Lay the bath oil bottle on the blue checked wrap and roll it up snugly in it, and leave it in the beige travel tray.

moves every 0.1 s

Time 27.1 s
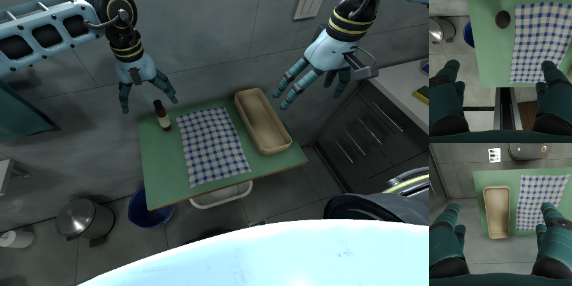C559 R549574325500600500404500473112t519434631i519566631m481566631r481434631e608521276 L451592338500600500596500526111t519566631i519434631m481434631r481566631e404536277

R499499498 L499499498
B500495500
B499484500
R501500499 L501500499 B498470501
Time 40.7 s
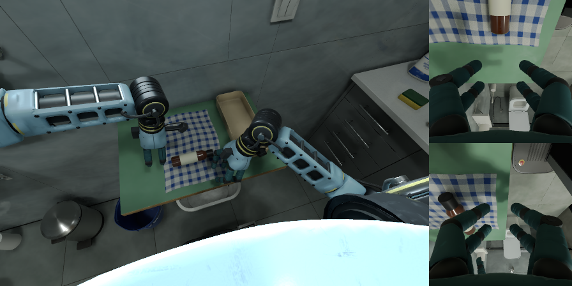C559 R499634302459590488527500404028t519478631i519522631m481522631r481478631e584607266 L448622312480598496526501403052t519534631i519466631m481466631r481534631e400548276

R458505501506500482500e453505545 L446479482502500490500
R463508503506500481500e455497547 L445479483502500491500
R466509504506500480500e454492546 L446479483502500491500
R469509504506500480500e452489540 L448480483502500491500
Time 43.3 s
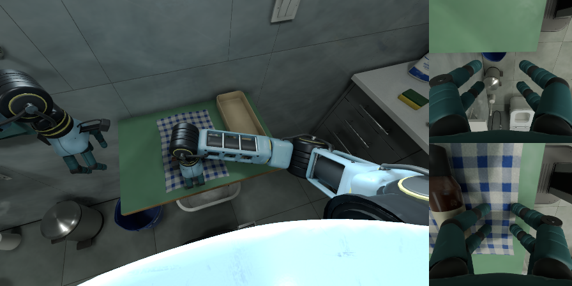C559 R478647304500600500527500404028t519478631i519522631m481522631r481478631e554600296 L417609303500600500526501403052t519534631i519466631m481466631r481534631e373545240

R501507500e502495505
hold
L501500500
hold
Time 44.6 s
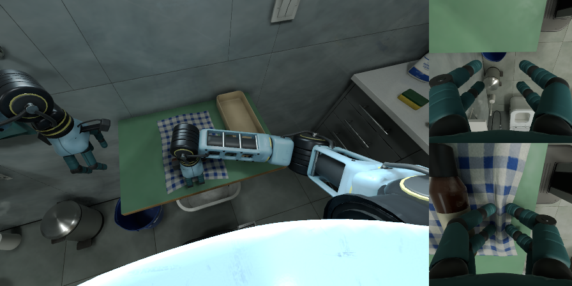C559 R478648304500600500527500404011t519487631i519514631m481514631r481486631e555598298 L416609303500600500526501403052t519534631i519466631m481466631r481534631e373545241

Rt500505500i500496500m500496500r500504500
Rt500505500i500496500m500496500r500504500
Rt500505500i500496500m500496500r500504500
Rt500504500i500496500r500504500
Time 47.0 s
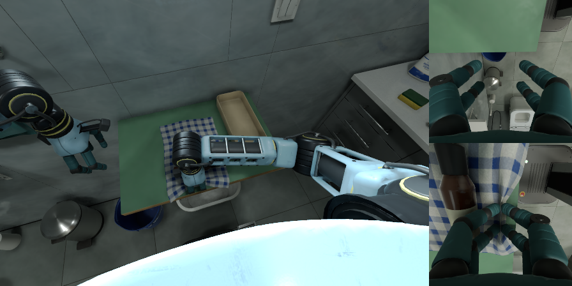C559 R480646297500600500527500404000t519493631i519508631m481507631r481492632e556598298 L417609303500600500526501403052t519534631i519466631m481466631r481534631e373545241

R506500481
R506500484
R504499489
R503499493
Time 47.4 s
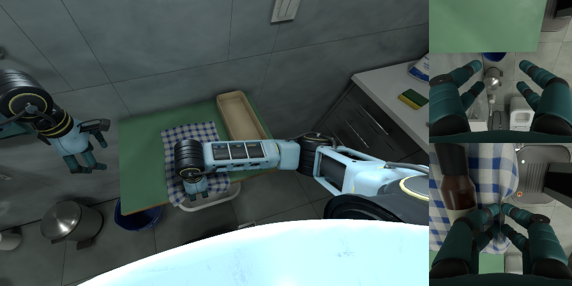C559 R481646292500600500527500404000t519493631i519508631m481507631r481492632e558598297 L417609303500600500526501403052t519534631i519466631m481466631r481534631e373545241

hold
hold
hold
R500498500503501501500
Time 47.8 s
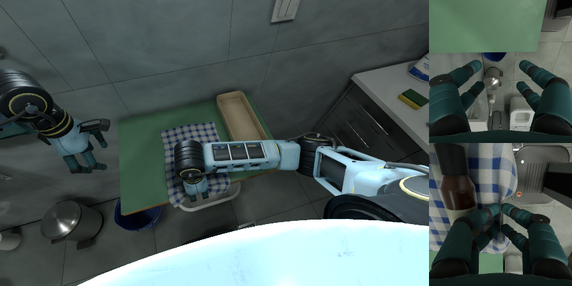C559 R482646292500600500527500404000t519493631i519508631m481507631r481492632e558598297 L417609303500600500526500403052t519534631i519466631m481466631r481534631e373545240

R500495501507501502500e500494506
R500491503513502503500e500489511
R500489504517502504500e499485515
R500487505520502505500e497483515
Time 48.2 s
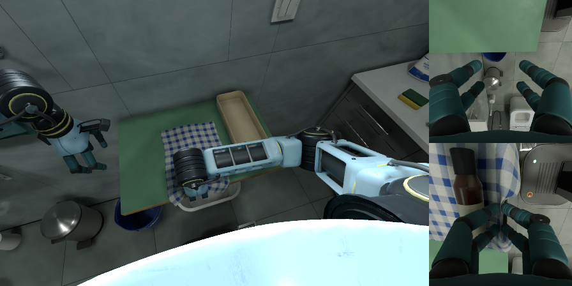C559 R481643293496599516525516404000t519493631i519508631m481507631r481492632e558595300 L417609303500600500526500403052t519534631i519466631m481466631r481534631e373545241

R500487505521502505500e495483515
R500488506522502505500e492482515
R499490506522501505500e489483514
R499491507523500505500e486483513
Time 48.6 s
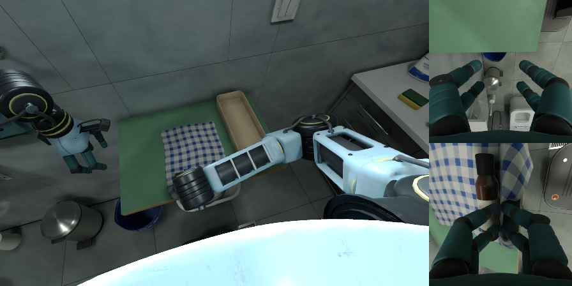C559 R481639296491591541521542412000t519493631i519508631m481507631r481492632e556590305 L416609303500600500526501403052t519534631i519466631m481466631r481534631e373545241

R499492507522500505500e484483512
R499492508521500505500e481482512
R498494509520500505500e478478513
R497496514517500504500e478475513
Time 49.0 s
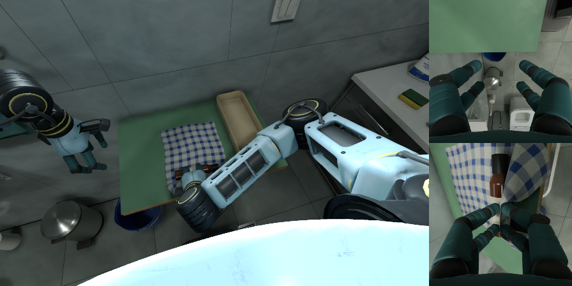C559 R480637300486577562518564425000t519493631i519508631m481507631r481492632e549583310 L417609303500600500526500403052t519534631i519466631m481466631r481534631e373545241

R497499518514500503500e480473512
R496500521511500503500m500466476e484475510
R496501522510500502500e486478508
R496502523509500502500e486479506
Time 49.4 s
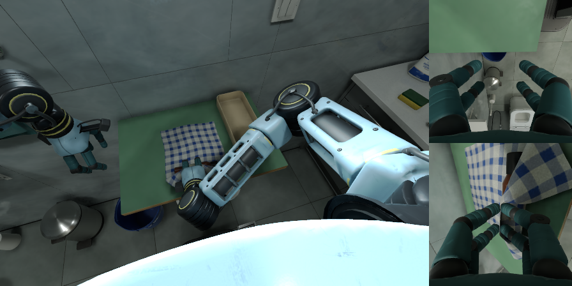C559 R478637307483567573516574435000t519493631i519508631m481507631r481492632e543575313 L417609303500600500526500403052t519534631i519466631m481466631r481534631e373545241

R496502522508500502500e486480505
R497501518507500502500e490484504
R498501513505500501500e492489502
hold
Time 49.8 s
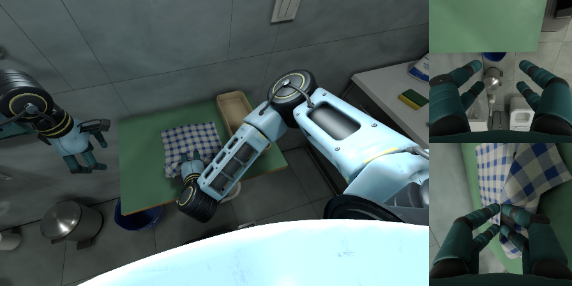C559 R477638314482560578514580441000t519493631i519508631m481507631r481492632e539569314 L417609303500600500526501403052t519534631i519466631m481466631r481534631e373545240

hold
R501499500
hold
hold
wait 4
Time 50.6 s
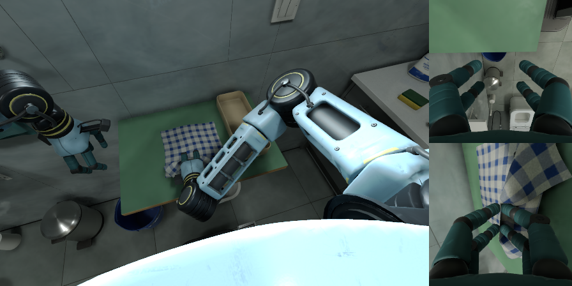C559 R476638314482560578515580441000t519493631i519508631m481507631r481492632e538569314 L417609303500600500526500403052t519534631i519466631m481466631r481534631e373545241

R501500500t500520488i500469480m500470480r500532479e498497501
R501501501t500509495i500484491m500485491r500517490e496494501
R500500504t500497499i500501498m500502498r500500497e495490502
R498499510t500493500i500506500m500508500r500494499e496488502
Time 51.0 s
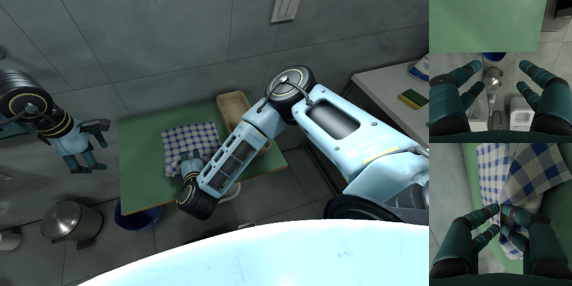C559 R476638315482560578515580442001t519491630i519508630m481508630r481491630e537567315 L417609303500600500526501403052t519534631i519466631m481466631r481534631e373545240

R495498523t500492501i500508501m500509501r500493500e501486504
R492498536i500506501m500507501e506485505
R491499546t500498500i500504501
R490500550i500503501m500505501r500499500
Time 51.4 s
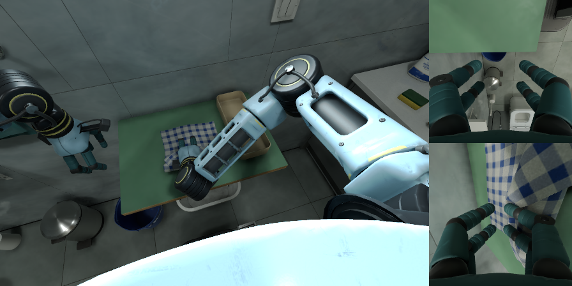C559 R473637328482560578515580441012t519485631i519513630m481512630r481485631e538562316 L417609303500600501526501403052t519534631i519466631m481466631r481534631e373545241

R490500551500500501500t500501500
R490500548i500503501m500505502
R492500539
R495498529m500504501e500494501
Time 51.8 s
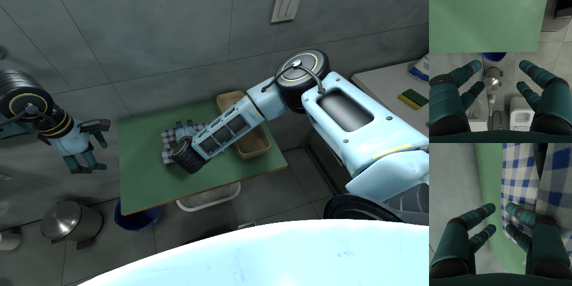C559 R469637343482561577514579441014t519485631i519516631m481516632r481485631e540560317 L417609303500600500526501403052t519534631i519466631m481466631r481534631e373545240

R498492517i500500499
R500486505i500499500m500499500
R505486483m500497499
R509490463i500499500
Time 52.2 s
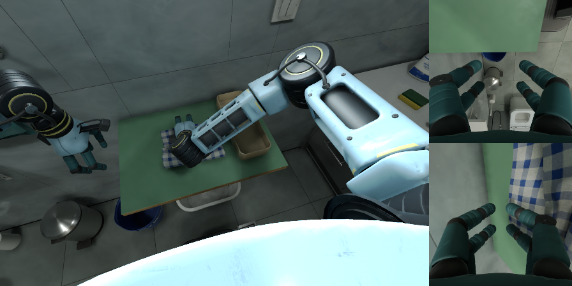C559 R470633343482560578514580441014t519486631i519515631m481516631r481485631e541557317 L417609303500600500526500403052t519534631i519466631m481466631r481534631e373545240

R513495449
R513499444e493506498
R514502444
R513505447
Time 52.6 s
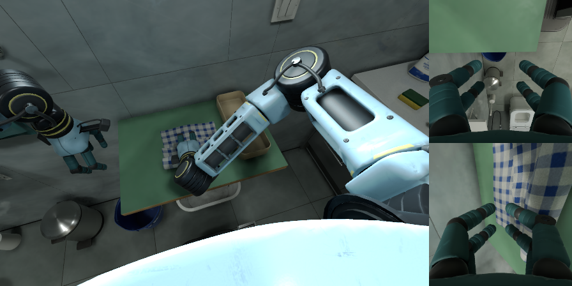C559 R474633325481560578514580442013t519486631i519515631m481515631r481485631e539559317 L417609303500600500526500403052t519534631i519466631m481466631r481534631e373545240

R510510462
R504513483
R498511514
R492507540
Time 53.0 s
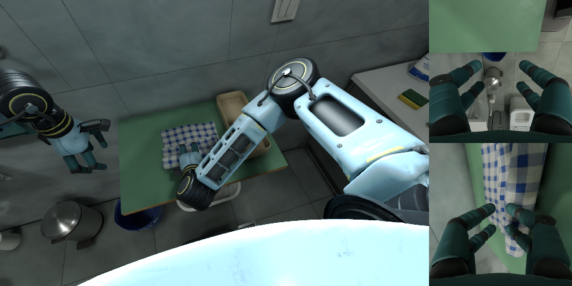C559 R475637321482560578514580442013t519486631i519514631m481515631r481485631e537563316 L417609303500600501526501403052t519534631i519466631m481466631r481534631e373545241

R489502556e507487504
R487501562
R487500562
R488500560i500503501m500504502
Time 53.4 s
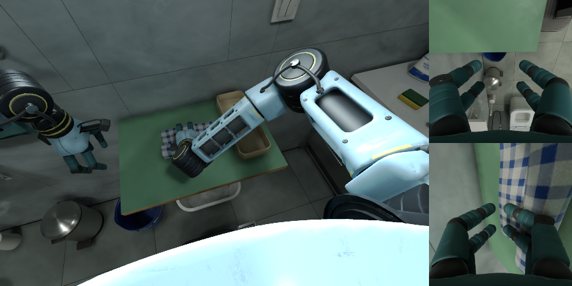C559 R470637342482560578514580441011t519486631i519512630m481512630r481485631e539560317 L417609303500600501526501403052t519534631i519466631m481466631r481534631e373545241

R491500548i500504501
R494498533m500504502
R497493518m500503501
R500486505e502489502
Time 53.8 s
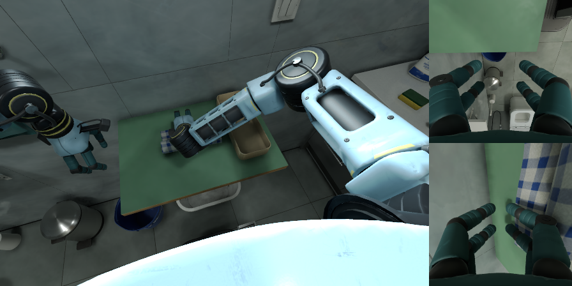C559 R467636353482561578514580441014t519486631i519516631m481516632r481485631e540559317 L417609303500600500526500403052t519534631i519466631m481466631r481534631e373545240

R505485482i500499500m500500499e503489502
R510489460m500499499e501493501
R514498445
R514503444
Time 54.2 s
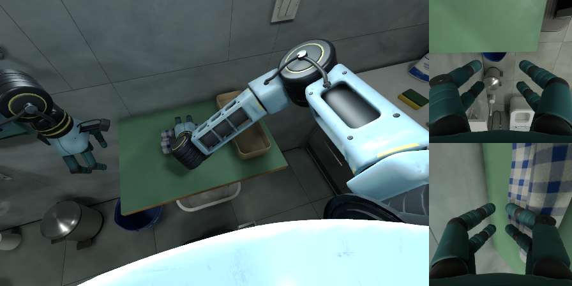C559 R470633341482560578514580442013t519486631i519515631m481515631r481485631e541556317 L417609303500600500526501403052t519534631i519466631m481466631r481534631e373545240

R510504459
hold
hold
hold
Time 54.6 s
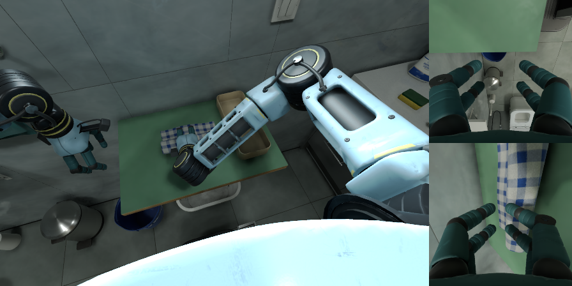C559 R472634333482560578514580442013t519486631i519515631m481515631r481485631e540558317 L417609303500600500526500403052t519534631i519466631m481466631r481534631e373545240

hold
R503505494
R503510493
R499510510
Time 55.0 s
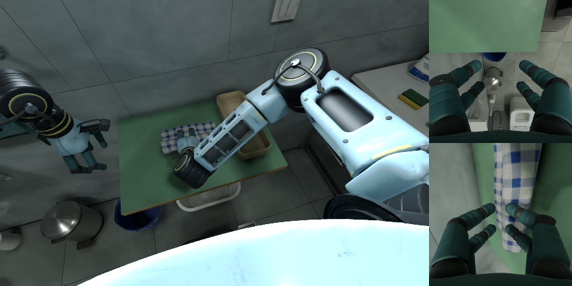C559 R472636332482560578514580441013t519486631i519515631m481515631r481485631e539560317 L417609303500600500526501403052t519534631i519466631m481466631r481534631e373545240

R493506535e499498500
R489502554e500494501
R487500561e497496500
R487500562m500502501e495500499
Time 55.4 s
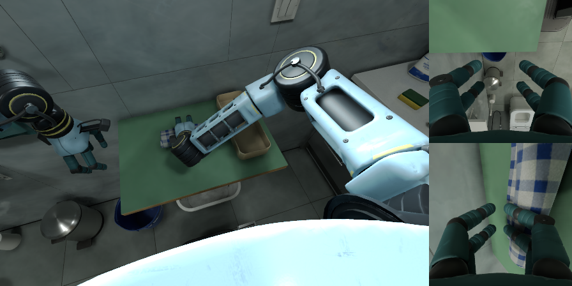C559 R468637350482560578514580442011t519486631i519513630m481512630r481485631e539559317 L417609303500600501526501403052t519534631i519466631m481466631r481534631e373545241

R487499560i500503501e493501498
R491500547m500504502e492503498
R494499532i500503501
R497493517m500504501
